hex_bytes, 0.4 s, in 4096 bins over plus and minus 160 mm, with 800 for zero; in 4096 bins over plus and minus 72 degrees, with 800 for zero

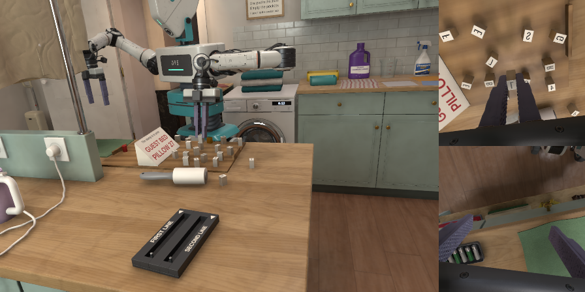R -626 259 1512, 0 100 0, 79 0 -62, 128. L -95 337 1079, -9 97 -23, 92 0 -38, 15. Base. Camera 433, -3 34 94, 100 8 0

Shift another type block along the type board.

8008008008008008000008C28D4A637F27EF7A7FFF800800800
